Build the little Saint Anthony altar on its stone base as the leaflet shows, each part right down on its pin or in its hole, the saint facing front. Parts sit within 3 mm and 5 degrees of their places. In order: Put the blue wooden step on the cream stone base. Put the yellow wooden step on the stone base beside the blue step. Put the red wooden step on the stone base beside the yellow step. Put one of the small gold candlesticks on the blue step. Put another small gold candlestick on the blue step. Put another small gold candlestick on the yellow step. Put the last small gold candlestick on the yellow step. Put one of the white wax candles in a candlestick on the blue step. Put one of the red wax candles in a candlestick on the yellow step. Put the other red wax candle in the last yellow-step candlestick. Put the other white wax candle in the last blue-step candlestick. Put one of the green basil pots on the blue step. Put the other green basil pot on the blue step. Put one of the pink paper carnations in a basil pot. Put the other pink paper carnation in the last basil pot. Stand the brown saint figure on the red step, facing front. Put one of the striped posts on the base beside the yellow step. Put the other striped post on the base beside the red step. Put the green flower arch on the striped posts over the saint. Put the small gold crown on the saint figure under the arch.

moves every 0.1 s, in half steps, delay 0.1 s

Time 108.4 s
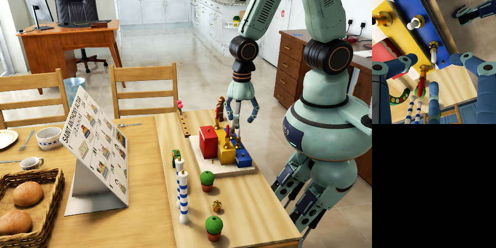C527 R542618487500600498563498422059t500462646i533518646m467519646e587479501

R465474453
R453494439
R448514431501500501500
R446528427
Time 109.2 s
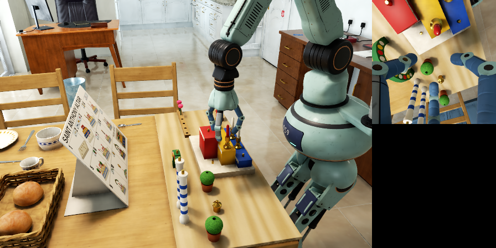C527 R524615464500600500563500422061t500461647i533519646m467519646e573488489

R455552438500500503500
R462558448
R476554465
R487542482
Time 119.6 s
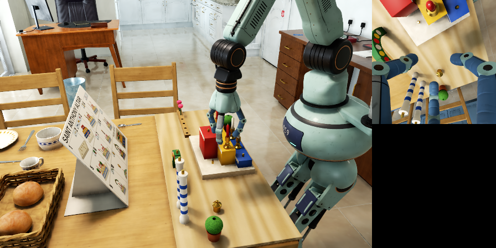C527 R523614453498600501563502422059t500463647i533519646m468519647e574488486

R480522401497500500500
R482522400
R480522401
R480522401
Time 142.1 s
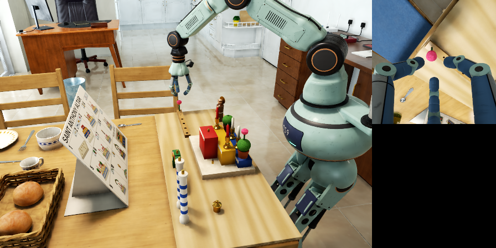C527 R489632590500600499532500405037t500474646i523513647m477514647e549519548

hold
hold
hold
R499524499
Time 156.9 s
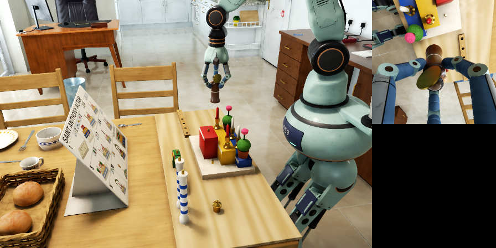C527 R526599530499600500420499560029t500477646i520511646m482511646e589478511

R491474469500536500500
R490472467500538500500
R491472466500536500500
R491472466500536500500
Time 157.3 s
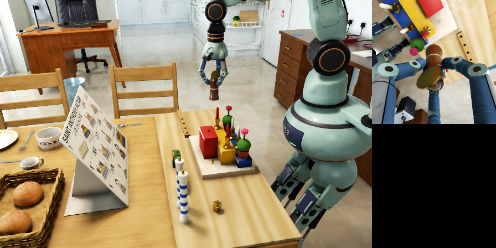C527 R524593523500600500439500580029t500477646i520511646m482511646e592477509

R491474466500538500500i489492495
R491474466499538499500
R491476466497536500500
R490478465499536501500
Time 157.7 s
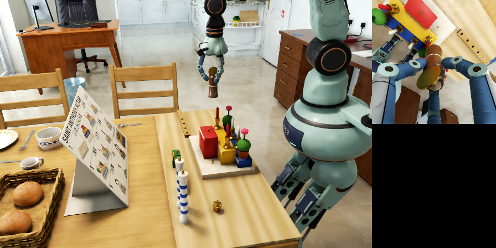C527 R521587514500600500467500595029t500477646i520511646m482511646e594477507

R490482462500536500500
R489486460500536500500
R490494459500538500500
R490502459499538499500
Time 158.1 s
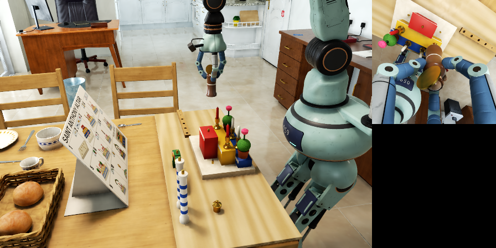C527 R519583506500600500494500600029t500477646i520511646m482511646e595476506

R490512462499536499500
R491522466500536500500
R493530473500536500500
R496534479500536500500
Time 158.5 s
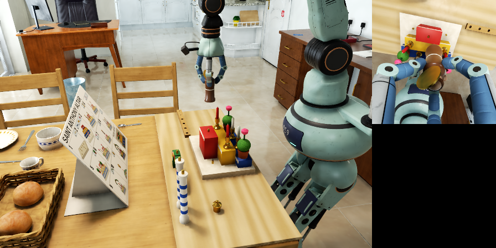C527 R517584499500600500519500598029t500477646i520511646m482511646e591478505

R496538484499538501500
R497542489499538501500
R497542492500536500500
R499542493500536500500
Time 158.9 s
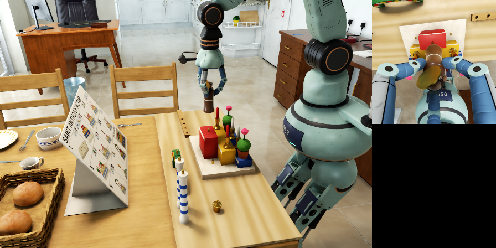C527 R516592494500600500546500589029t500477646i520511646m482511646e586479503

R500540494500536500500
R500542497500536500500
R499540499501534501500m509493495
R500534500500530500500
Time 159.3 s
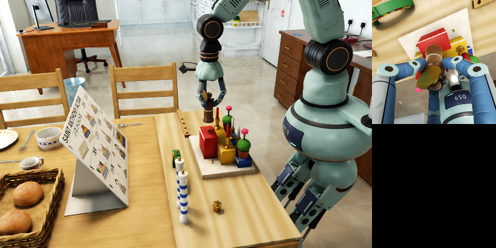C527 R516602493500600500568500573029t500477646i520511646m482511646e580482502

R501520499500518500500
hold
hold
hold
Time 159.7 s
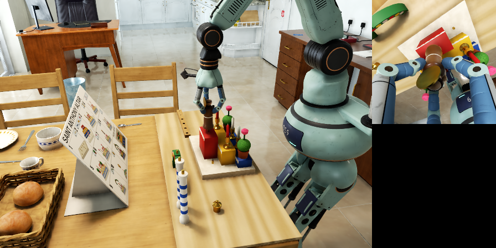C527 R516608493500600500580500560029t500477646i520511646m482510646e577484502

R501508501
R504516501501502501500
R503516500
R501514499
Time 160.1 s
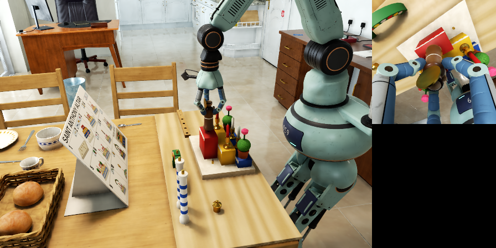C527 R516610493500600501581500559029t500477646i520511646m482510646e576484501

R500516500
R500514500
R500508500
hold
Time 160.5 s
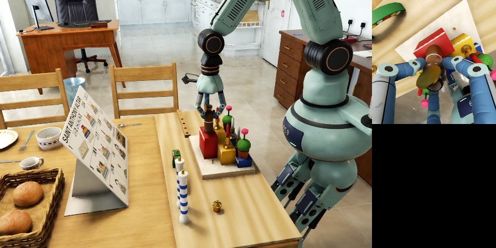C527 R516613493499600501581500559029t500477646i520511646m482510646e574485501

hold
Rt500505498i494496498m505497498
Rt500501500i499500500m501500500
Rt500498500i502501500m498501500
Rt500496500i504502500m497502500
Rt500493500i506503500m492504500
Rt500493500i505503500m493504500
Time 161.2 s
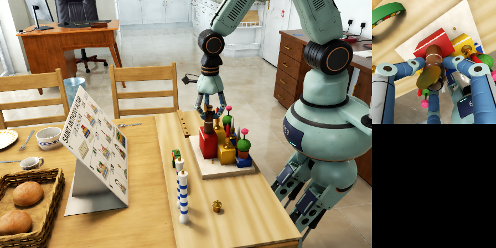C527 R516613493499600501581500559034t500475646i522512646m480511646e574485501

Rt500496500
hold
hold
hold
hold
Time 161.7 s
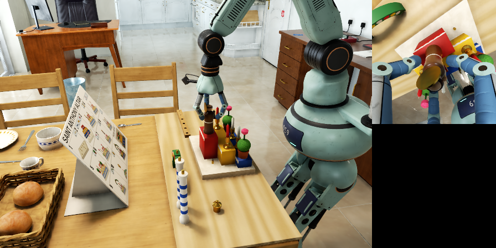C527 R516613493499600501581500559047t500468646i527515646m473515646e574485501

hold
R500488500
R500468500
R500452500
R500442500
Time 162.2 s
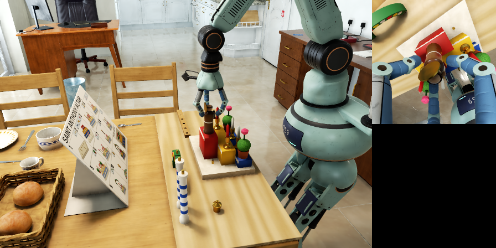C527 R516609493499600501581500559047t500468646i527515646m473515646e576484501

R500438497
R497440492499496499500
R490450473499492499500
R477466446500490500500
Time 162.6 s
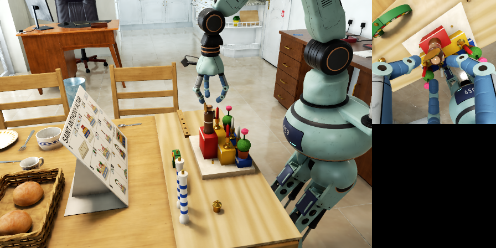C527 R516596491499600500580500561047t500468646i527515646m473515646e584480502

R469484424500488500500
R462500408501486499500
R459508400500484500500
R459510397497484500500
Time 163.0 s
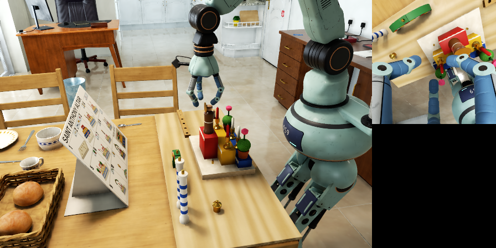C527 R508593474500600501573499568047t500468646i527515646m473515646e580483498

R460510401497484500500
R459512400499484501500
R459512400499484501500
R459512397497484500500
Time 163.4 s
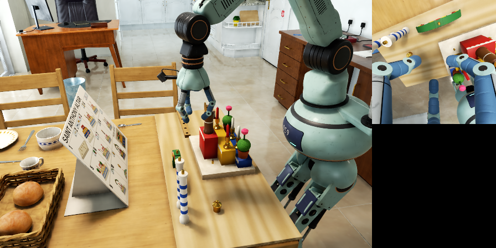C527 R499595452500600501564500577047t500468646i527515646m473515646e569490488

R460518401497486500500
R463528410499486501500
R470536431499486501500
R483540460499490501500
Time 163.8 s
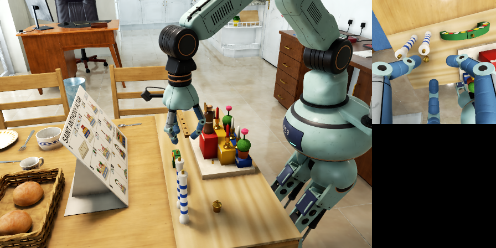C527 R491600431500600500555500583047t500468646i527515646m473515646e560503475

R493532482499494501500
hold
R500504500
hold
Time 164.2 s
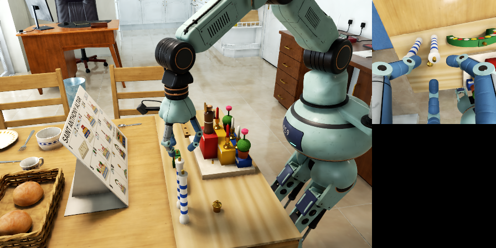C527 R489605427500600500552500585047t500468646i527515646m473515646e556508471

hold
R501522501t500501500i498499500m502500500
R501546501t500504499i494497498m506497498
R500560500t500501500i499500500m501500500
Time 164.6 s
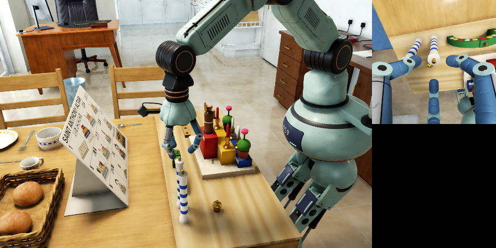C527 R490609428500600500552500585045t500469646i526515646m474515646e556509471

R499560501t500504499i495497499m505497499
R500548500t500500501i500500501m500500501
R500530500t500504499i495497499m505497499
R500514500t500500501i499500500m500500501
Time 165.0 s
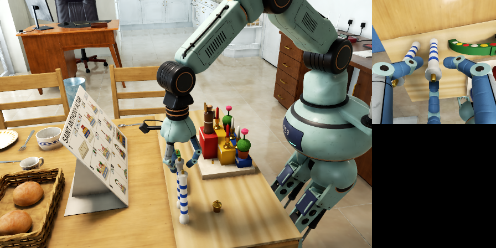C527 R489620428500600500552500585038t500472646i523513646m477513646e553514469

Ri502501501m498501501
R500500500
hold
Rt500505500i496498500m504498500
hold
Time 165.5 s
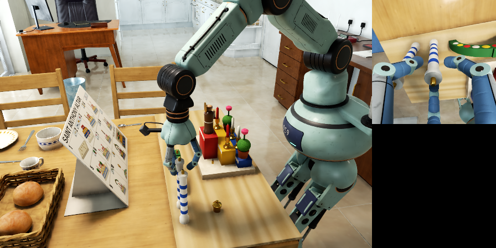C527 R489622428500600500552500585039t500472647i524513647m476514646e552514469

Rt500505500
Rt500505500i496498500m504497500
Rt500505500i496498500m504498500
Rt500505500i496498500m504498500
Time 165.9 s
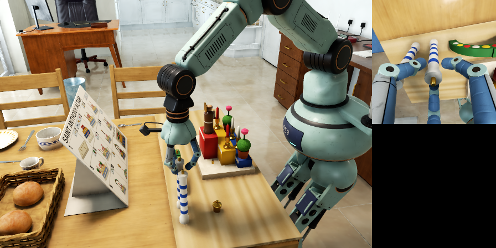C527 R489622428500600500552500585030t500477647i519511646m480512646e552514469

Rt500505500i496497500m504498500
Rt500505500i496497500m504497500
Rt500505500i496497500m504497500
Rt500502499i498499499m502499499
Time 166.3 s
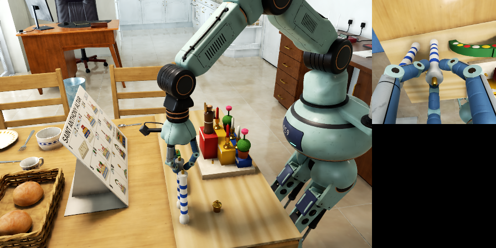C527 R489621428500600500552500585017t500484647i515508647m485509647e552514469

Rt500505497i494496496m506496496
Rt500508496i490494494m510494494
R500498500t500509496i489494494m511494494
R500486500
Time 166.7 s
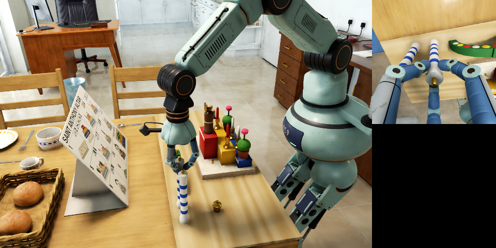C527 R489621428500600500552500585015t500485647i514508646m486508646e552514469

R500470500t500508496
R500458503499498499500
R500448511500494497500
R496432530501490499500
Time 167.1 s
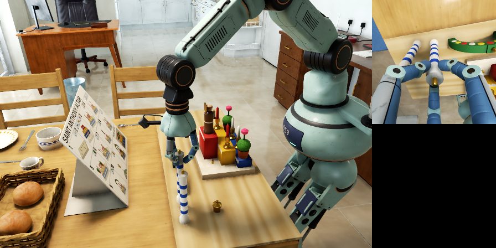C527 R489616428500600499552501586015t500486646i514508646m486508646e554512470

R494422548500488500500
R493424566500488500500
R492434579500486500500
R490442586500486500500
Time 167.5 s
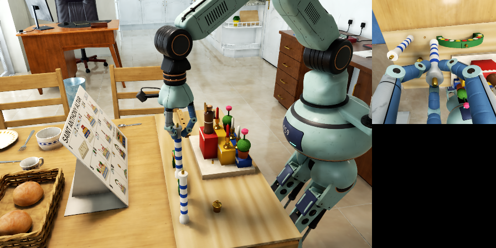C527 R488599440500600499543501590015t500486646i514508646m486508646e558503477

R492446588500486500500
R494446588501486499500
R497448588501486499500
R503448588501488501500
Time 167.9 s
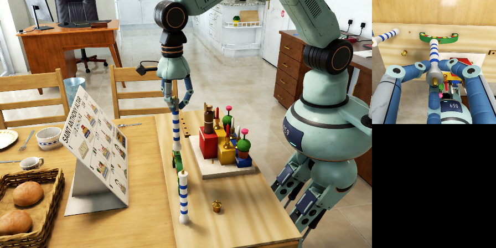C527 R487586459500600499533501594015t500486646i514508646m486508646e563495488

R513446589501488501500
R521444586501486499500
R528446582501486499500
R535448578500486500500
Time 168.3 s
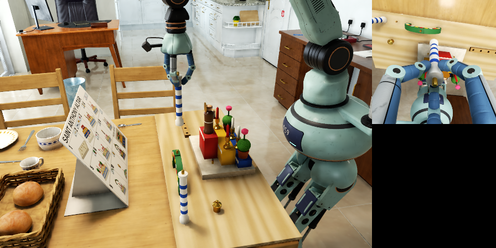C527 R490574478500600499523501597015t500486646i514508646m486508646e571488497

R542448576500486500500
R547452575501486499500
R548464571501488499500
R545488562501490499500
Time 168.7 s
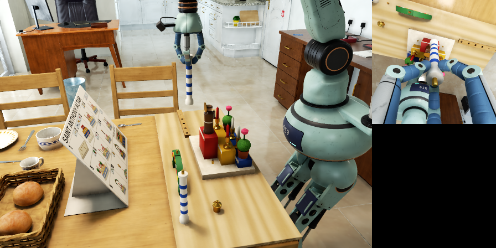C527 R500564495500600499513501599015t500486646i514508646m486508646e583481503

R542514554500490500500
R535546547500488500500
R530574541501488499500
R521592530503486500500
